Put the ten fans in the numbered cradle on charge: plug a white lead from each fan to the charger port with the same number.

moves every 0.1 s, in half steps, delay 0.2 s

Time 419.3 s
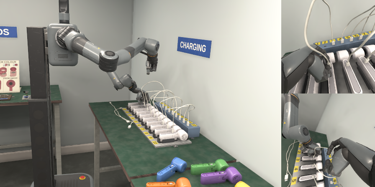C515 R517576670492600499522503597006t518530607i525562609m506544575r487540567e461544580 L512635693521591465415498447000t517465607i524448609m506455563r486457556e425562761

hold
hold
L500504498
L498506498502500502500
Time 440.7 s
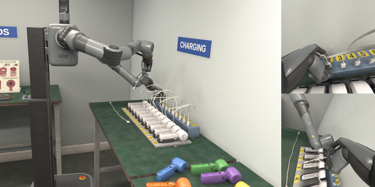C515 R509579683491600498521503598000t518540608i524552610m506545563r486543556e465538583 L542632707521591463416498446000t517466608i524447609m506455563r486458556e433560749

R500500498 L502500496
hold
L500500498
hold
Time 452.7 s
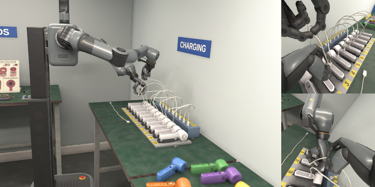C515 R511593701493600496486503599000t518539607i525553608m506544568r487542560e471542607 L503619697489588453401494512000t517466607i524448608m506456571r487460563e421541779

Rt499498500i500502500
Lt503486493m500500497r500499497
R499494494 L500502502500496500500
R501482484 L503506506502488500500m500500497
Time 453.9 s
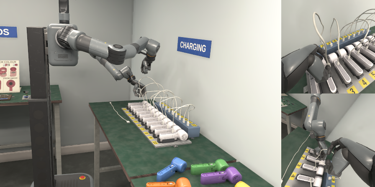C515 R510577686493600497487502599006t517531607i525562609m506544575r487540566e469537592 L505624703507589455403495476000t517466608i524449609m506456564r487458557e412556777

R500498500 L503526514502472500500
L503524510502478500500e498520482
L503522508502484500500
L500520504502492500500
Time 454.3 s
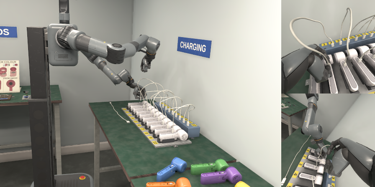C515 R510575684493600496486503599006t517531607i525562609m506544575r487540566e469536590 L507631707518590461412497452000t517466608i524449609m506456564r487458557e409565771

L500516502502496500500
hold
L500502500
R500500498
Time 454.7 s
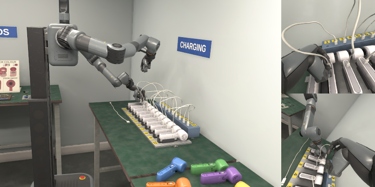C515 R510575684492600496486503599006t517531607i525562609m506544575r487540566e469536590 L507635708521591463415498447000t517466608i524449609m506456564r487458557e409567770

hold
hold
L500500498
L500502498502500500500
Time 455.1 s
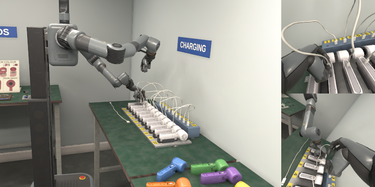C515 R510575684492600496486503599006t517531607i525562609m506544575r487540566e469536590 L507635708521591464415498447000t517466608i524449609m506456564r487458557e409567770

L500506496504498502500
L500508496
L500508496502498500500
L500508500
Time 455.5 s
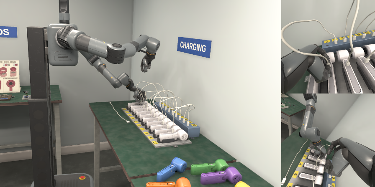C515 R510575684492600496486503599006t517531607i525562609m506544575r487540566e469536590 L507636708521592465416498446000t517466608i524449609m506456564r487458557e410568768

L500508502
L500510502
R498500502 L498510500
L498508500
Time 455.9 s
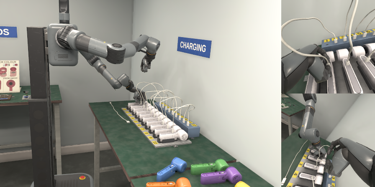C515 R510575684492600496486503599006t517531607i525562609m506544575r487540566e469536590 L507637708521592466416499445000t517466608i524449609m506456564r487458557e410569768

L498508500500500502500
R502500500 L500506498
hold
L500506498t503485492i499514490m500499499r500499499
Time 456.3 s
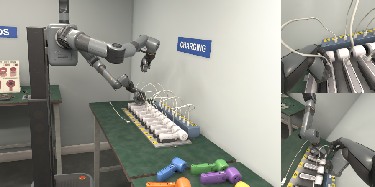C515 R509575684493600496486503599006t517531607i525562609m506544575r487540566e469536590 L507638708521592466416499445000t517466607i524449609m506456564r487458557e410569767

L498510498500502500500t503484492
L496514498500504500500
L496518498500504502500
L496520498500502500500
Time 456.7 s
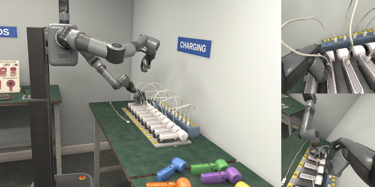C515 R509575684493600496486503599006t517531607i525562609m506544575r487540566e469536590 L507639708521592466416499446000t517466607i524449609m506455563r486457556e410569767

L496516498503500494500
L494516499503500494500
L498516498499500506500
L500516500494500519500e522484502
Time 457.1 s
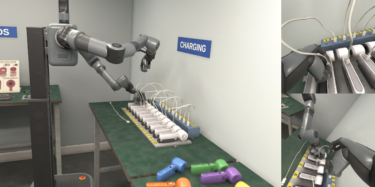C515 R509575684493600496486503599006t517531607i525562609m506544575r487540566e469536590 L507639708524591467415503447000t517465607i524448609m506455563r486457556e409571767

L498514498497500510500e512492501
L496512498504500496500
L496508498
L498504498
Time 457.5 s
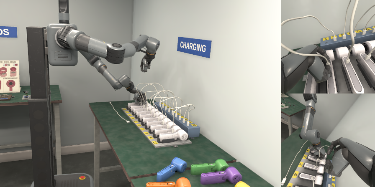C515 R509575684493600496486503599006t517531607i525562609m506544575r487540566e469536590 L507640708520592466415499447000t517465607i524448609m506455563r486457556e410569767

hold
L498504498
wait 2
L498502498t501492497i499508495
L498500498t500501500i500501500
Li500499500
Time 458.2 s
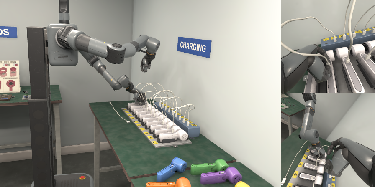C515 R510575684492600496486503599006t517531607i525562609m506544575r487540566e469536590 L507639708521592466415500447000t517465607i524448609m506455563r486457556e410569767

L498498500t500502500i500498500
L493486515t500502500i500498500
L487470533t500503500i500497500
L468452549t500508501i501489499m500501504r500502504
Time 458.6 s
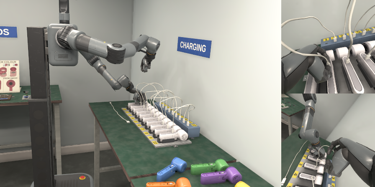C515 R510575684492600496486503599006t517531607i525562609m506544575r487540566e469536590 L506638709520592466415499447000t517467607i525446610m506455563r486457556e409569768

L448440553t500510501i501486499m500502507r500503506e456454566
L428446546m500501508r500502507e443450565
L413460542t500502500m500500506r500501506
L411474538m500499505r500500505
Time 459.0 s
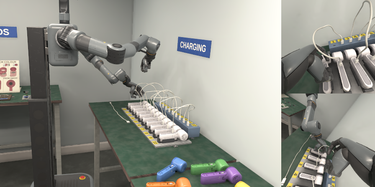C515 R510575684492600496486503599006t517531607i525562609m506544575r487540566e469536590 L496627719521592466415500447015t517476608i526433609m506457570r487460562e400560781

L415482538m500500503
L436490528m500500502
L460494520
L481498510
